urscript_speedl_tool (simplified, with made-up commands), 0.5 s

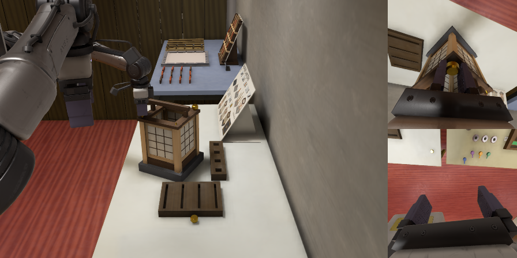R -208 264 613, 0 100 0, 24 0 -97, 94. L -210 578 1307, 0 100 0, -14 0 99, 25. Base. Camera 854, -1 45 89, 100 2 0

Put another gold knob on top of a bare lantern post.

right: speedl(in_tool([0.000, 0.000, 0.000, 0.00, 0.00, 0.00]), a=5)
right: rq_move(0)
left: speedl(in_tool([0.000, 0.000, -0.005, 0.00, 0.00, 0.00]), a=5)
left: rq_move(213)
set_base([0.000, 0.000, 0.000])
